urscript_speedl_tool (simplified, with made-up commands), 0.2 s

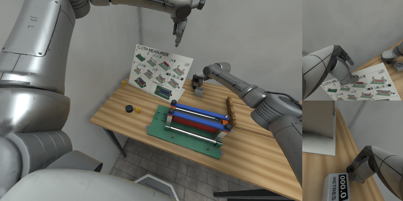R 342 526 634, 0 100 0, -42 0 91, 10, tips 15 32 134, 17 69 135, 7 47 77, -11 44 69. L 149 200 620, 0 100 0, -35 0 -94, 24, tips 14 -23 134, 16 -79 136, 7 -47 80, -11 -43 71. Base. Camera 542, 0 73 68, 100 0 0

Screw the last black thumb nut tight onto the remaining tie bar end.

right: speedl(in_tool([0.000, 0.000, 0.000, 0.00, 0.00, 0.00]), a=5)
right: rq_move(254)
right: set_thumb([0.000, 0.000, 0.000])
right: set_index([-0.004, -0.006, 0.001])
right: set_middle([0.000, 0.001, -0.013])
right: set_ring([0.000, 0.000, -0.014])
left: speedl(in_tool([0.000, 0.000, 0.000, 0.00, 0.00, 0.00]), a=5)
left: rq_move(197)
left: set_thumb([0.000, 0.000, 0.000])
left: set_index([0.000, 0.000, 0.000])
left: set_middle([0.000, 0.000, 0.000])
left: set_ring([0.000, 0.000, 0.000])
set_base([0.000, 0.000, 0.00])
